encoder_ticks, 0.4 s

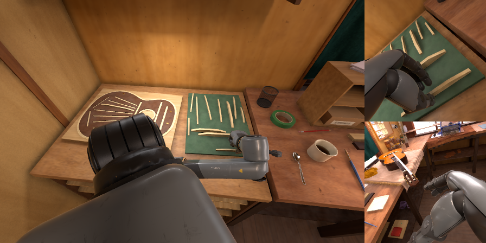R joints -40 60 64 118 -85 63 -129, 417 -426 1244, 47 60 -65, 77 -64 -3, 96, tips 17 -13 122, 29 106 123, 6 107 125, -18 107 121. L joints -1 21 -27 116 -22 -102 82, 469 271 900, 2 4 -100, -52 -85 -5, 16, tips 17 -30 124, 25 -62 124, 6 -63 125, -13 -40 66. Torso joints 725. Base. Head 62 48. Camera 86 69 1478, 31 59 -75, 89 -46 0
1592,2733,2773,3396,1086,2760,580,96,17,-13,122,29,106,123,6,107,125,-18,107,121,2036,2288,1743,3366,1797,886,2981,16,17,-30,124,25,-62,124,6,-63,125,-13,-40,66,725,0,0,2048,2759,2597

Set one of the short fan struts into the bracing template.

1592,2733,2773,3396,1086,2760,579,96,17,-13,122,29,106,124,6,107,125,-18,107,121,2029,2287,1739,3351,1793,905,2991,15,17,-31,124,25,-62,124,6,-63,124,-13,-40,66,725,0,0,2048,2759,2597
